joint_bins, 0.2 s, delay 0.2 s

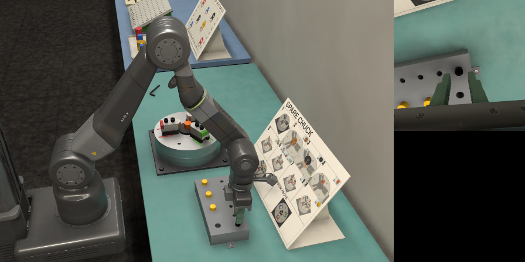R joints 6 46 96 0 39 1, 510 -115 88, 0 0 -100, -14 -99 0, 28. Torso joints 509. Base. Camera 195 -969 1051, 17 79 -59, 98 -22 0

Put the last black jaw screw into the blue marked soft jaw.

128 133 128 128 124 128 65 128 128 128 128
